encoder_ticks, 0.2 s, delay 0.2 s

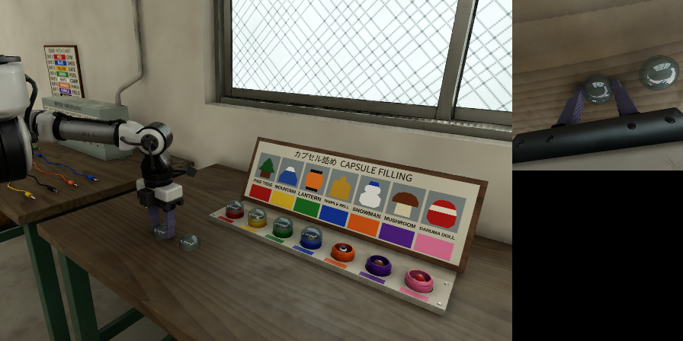R joints -82 87 101 136 -80 -85 -55, 562 83 15, 0 0 -100, 2 -100 0, 44. Torso joints 642. Base. Camera 137 -526 416, 75 58 -33, 62 -79 2
1111,3038,3193,3590,1136,1085,1419,44,642,0,0,2048

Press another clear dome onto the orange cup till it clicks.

1119,3067,3148,3597,1084,1073,1411,41,642,0,0,2048
